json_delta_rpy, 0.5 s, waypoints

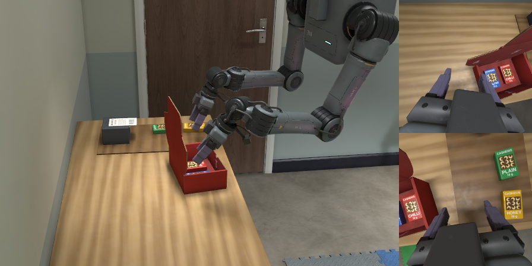R 479 -240 107, 41 -7 -91, -16 -99 0, 85. L 584 182 189, 53 -26 -81, -44 -90 0, 66. Base. Camera 1010 1579 948, -26 -87 -42, -96 29 1

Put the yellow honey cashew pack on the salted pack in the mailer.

{"right": {"position": {"x": -42.2, "y": -141.2, "z": -25.0}, "rotation": {"roll": -0.1, "pitch": 0.1, "yaw": -5.3}}, "left": {"position": {"x": 0.2, "y": 0.0, "z": 0.1}}, "base": {"forward": 0.0, "left": -0.1, "turn_left": 0.0}}
